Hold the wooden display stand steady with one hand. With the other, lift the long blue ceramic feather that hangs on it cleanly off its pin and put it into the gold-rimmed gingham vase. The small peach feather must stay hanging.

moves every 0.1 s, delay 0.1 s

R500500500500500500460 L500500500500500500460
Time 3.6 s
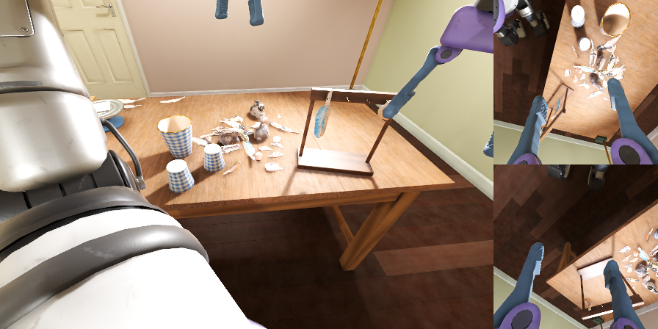C542 R567541309500600500435500576100e595500235 L500521381500600500435500576100e439484332

R501501501501500500460 L502501500500499500460
R502502503502499499460 L505502500501498500460
R505505507504498497500 L511504499501496499460
R507508511506496496460 L517507499502494499467e505504506
R510510515509495495479 L524510499503492498500e509504508
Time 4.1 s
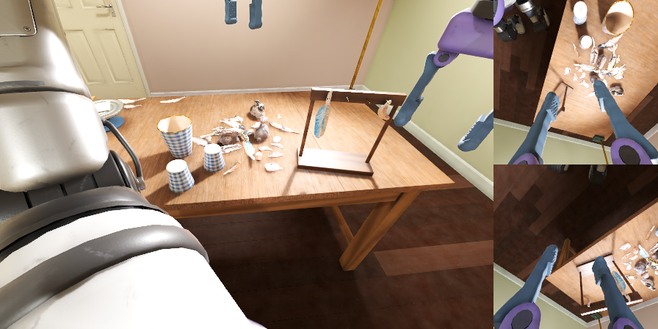C542 R569543312504600506432498573060e596501235 L505522381500600502430499571060e441484333

R513513519511494494500 L530512498503490498500e512504509
R515514521512493493500 L535513497504488498500e515506512
R516515522514493493500 L537515498504487497500e517507513
R515516523514493492500 L537515498504487497500e519507512
R515515523514493492500 L537514497505488497500e521508512
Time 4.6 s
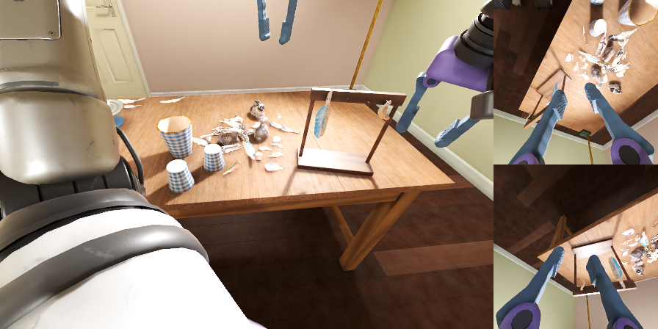C542 R577552324515594530423492563040e601504233 L524530379503599510416497554032e451487339

R515514523514492492500 L537515497505488497500e522508511
R516515523514492492500 L537515497504487497500e525509510
R516515523514493492500 L537514498504487497500e527509510
R515515523514493493500 L537515498504487497500e528510509
R515515523514493493500 L534516498504488497500e527512509
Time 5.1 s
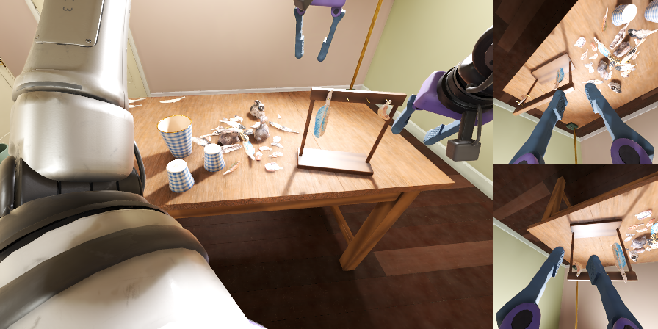C542 R586560337521580556413489548040e605510232 L545538378504598519405498531032e466492345

R515515522514493492500 L531517499504489497500e525513507
R515514522514493492500 L526518501503491498500e522509504
R515514523514492492500 L520520502503493498500
R515514523515492492500 L513520503502496499500
R515514522515493492500 L506518504501498499500
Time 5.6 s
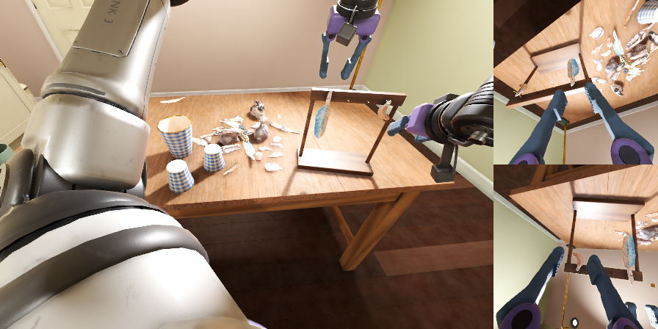C542 R594568350522558578406492532040e609519233 L558549378503597526401499516032e477497347

R514515523513493493500 L503513504
R513516524513493493500 L501508502
R513517524512494494500 L500505501
R511519525509496495500
R509518524506498496500
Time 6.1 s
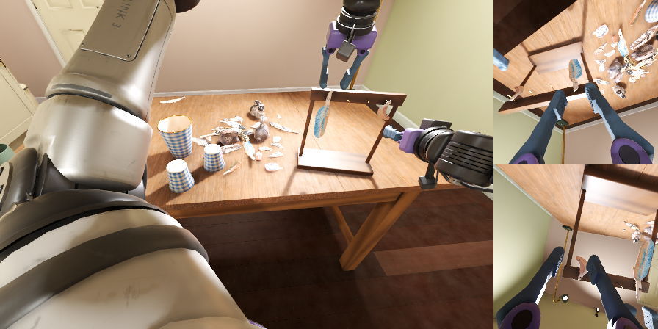C542 R601578363518537591402498519040e610538237 L558554380504596526401500515032e478498348

R507517521504498497500
R505513515503499499500
R503508511
R501504506
R501502502
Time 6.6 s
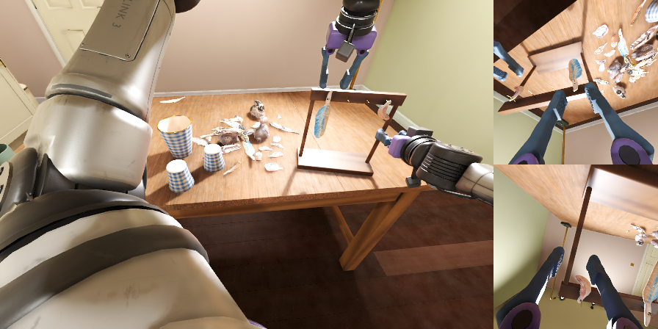C542 R604584371517533593402500518040e605546242 L558553380504597526401500515032e478498348

hold
hold
R500500501 L500501500
R501501504 L500504501
R502503508 L500508502
R503506514 L501513504
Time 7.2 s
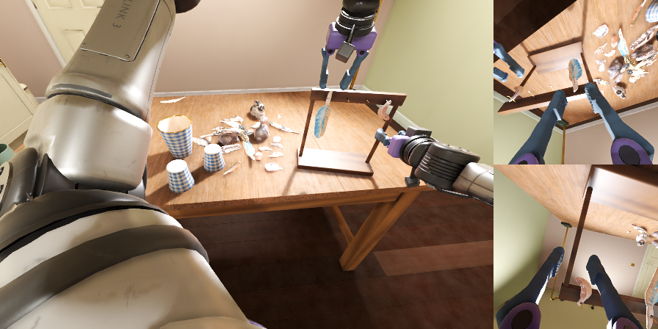C542 R604585372517533593402500518040e603547244 L558555380504596526401500515032e478499349

R504507518 L501516504
R503507518 L501516504
R503505515 L500514504
R502503511 L500510503
R501501507 L500506501500501500500
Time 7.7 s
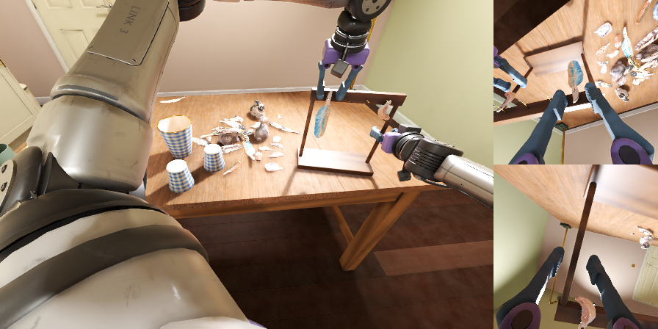C542 R606588381517533593402500518040e590549253 L559563382504597526401500515032e479501350

R501500503 L501502500
hold
hold
R500500500500500500460
R500500500
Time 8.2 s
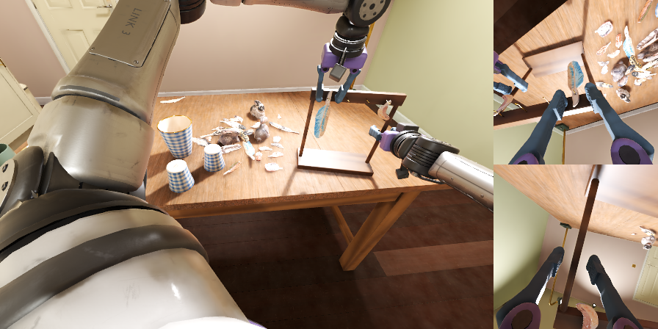C542 R606588382517532593402500518040e588549254 L559564382504597526401500516032e479502350

L500500500
hold
hold
hold
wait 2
L500500500500500500477
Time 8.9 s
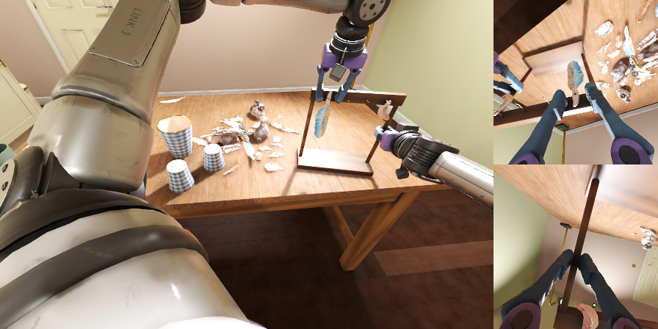C542 R606588382517532593402500518011e588549254 L559564382504597526401500516032e479502350

hold
hold
hold
L499500499500500500497
L499500498
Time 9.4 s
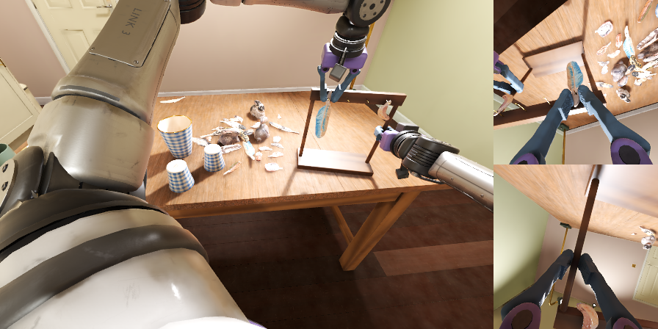C542 R606588382517532593402500518011e588549254 L559564382504597526401500516009e479502350

L499500497498500501500
L499500496493500501500
L499500496490500502500
L499499496489500502500
L499499495489500502500
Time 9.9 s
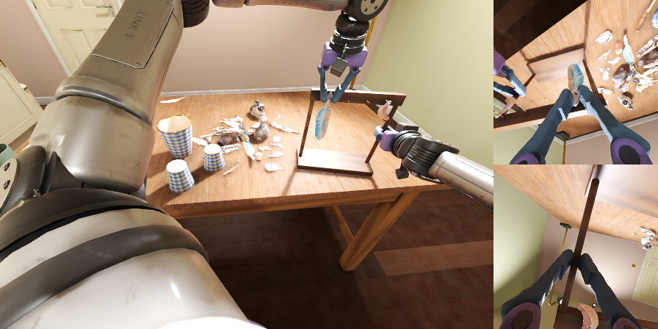C542 R606588382516532593402500517011e588549254 L559564380502599513401500516009e480504351

L499498495489500501500
L499498496492500501500
L499497496496500501500
L499497494498500501500
L498496493
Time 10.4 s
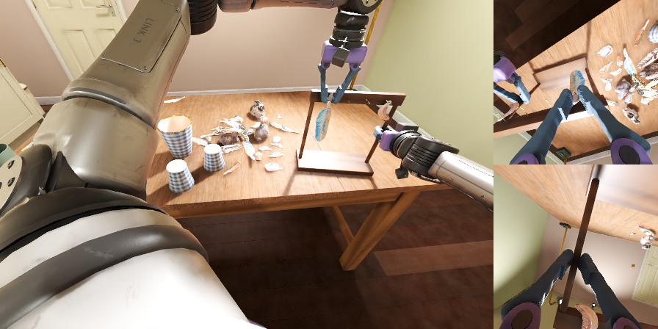C542 R605588382516532593401500517011e588549254 L558563377500600500401500516009e482506352

L497493491501500500500
L497490490503500500500
L497491491503500500500
hold
L498497499501500500500
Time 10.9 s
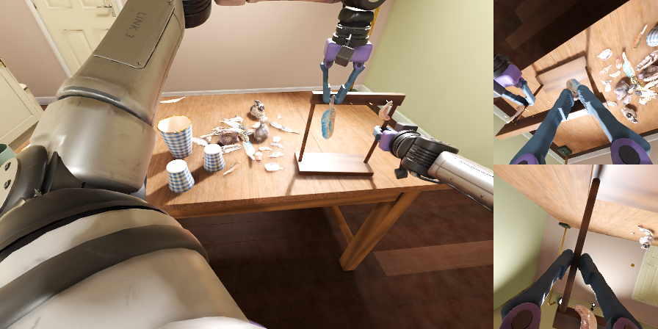C542 R605588382516532593401499517011e588549254 L558561373501600503401500516009e480503351

hold
hold
L501500501
L503502501
L502503502
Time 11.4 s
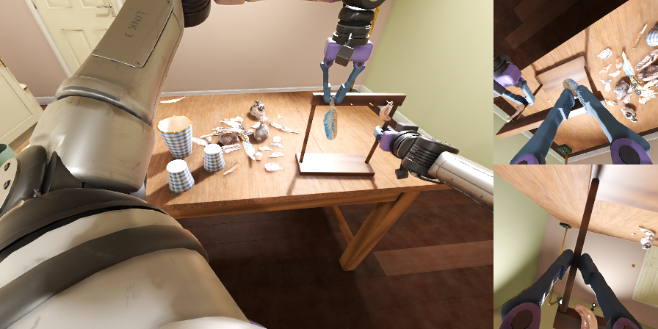C542 R606588382516533593402500517011e588549254 L558561373501600504401500516007e480503351

L501503503
L501504504
L501504503500500500526
L501504502
hold
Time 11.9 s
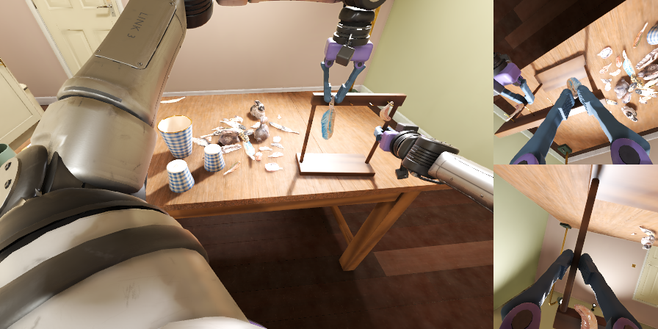C542 R606588382516532593402500517011e588549254 L559562375501600503401500516028e481504351

hold
hold
hold
L501501501502500500500
L501503502505500499500
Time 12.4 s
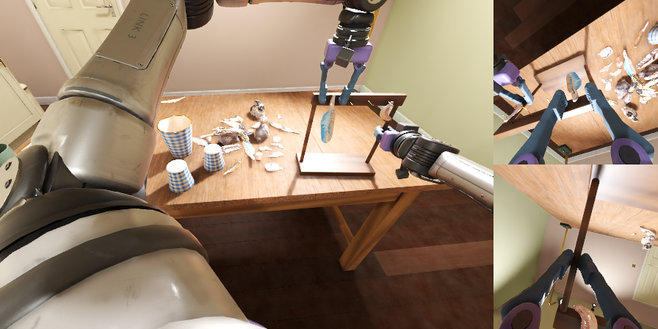C542 R606588382516532593402500518011e588549254 L559562375501600505401500516032e481503351

L502504504507500499500
L502504506507500499500
L501503509507500499500
L500501511506500499500
L500500511505500499500
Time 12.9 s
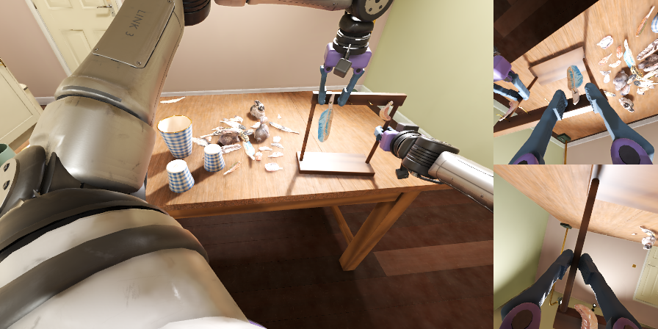C542 R606588382517532593402500518011e588549254 L559564379503598517401500516032e480502350

L500500511505500499500
L500501510505500499500
L500501509505500499500
hold
L500501501
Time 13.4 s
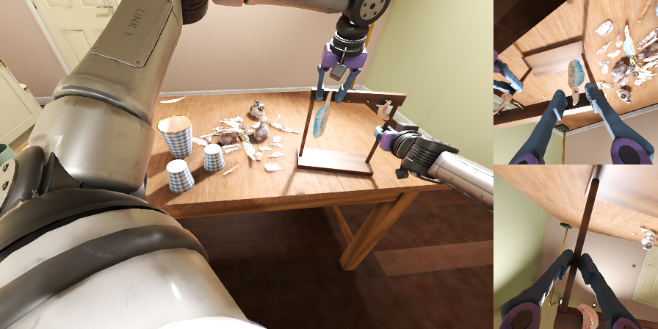C542 R606588382517533593402500518011e588549254 L559564383504597525401500516032e480502350

L500501498
L500501497
L500501498
hold
hold
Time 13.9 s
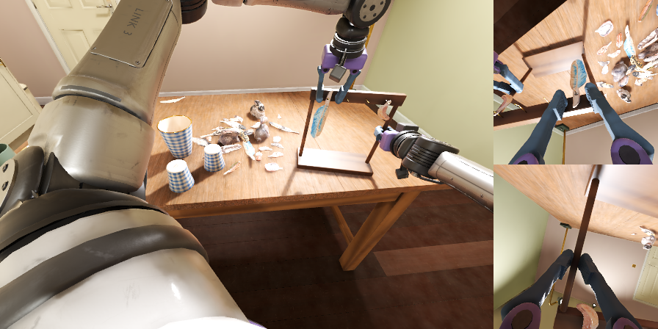C542 R606588382517532593402500518011e588549254 L559564383504597525401500516032e479502350

L499500500
L499500500500499500477
hold
hold
hold
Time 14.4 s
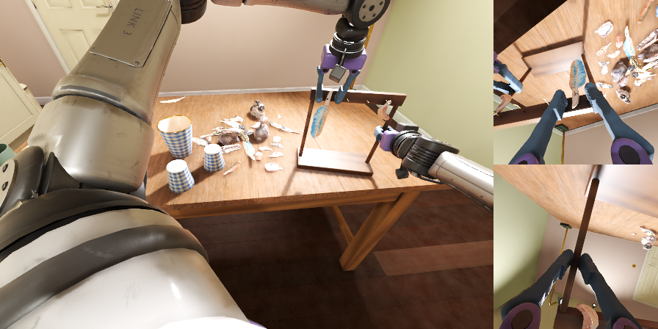C542 R606588382517532593402500518011e588549254 L559564383504597525401500515016e479502350

hold
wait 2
L499500499
L499500497
L499500497
L499499497499500501500
